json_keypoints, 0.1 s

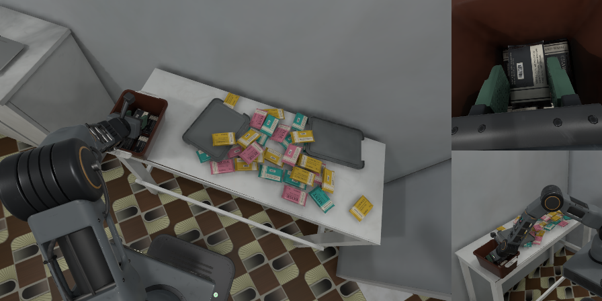R 561 333 74, 75 7 -66, 8 -100 -2, 49. Camera 242 -54 790, 40 6 -91, 33 -94 8
{"arm": {"points": [471.1, 324.3, 153.0, 558.0, 367.2, 74.3, 563.6, 298.4, 73.2]}}

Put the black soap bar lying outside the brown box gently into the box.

{"arm": {"points": [473.0, 325.3, 136.8, 560.4, 363.9, 58.1, 565.3, 304.1, 57.2]}}
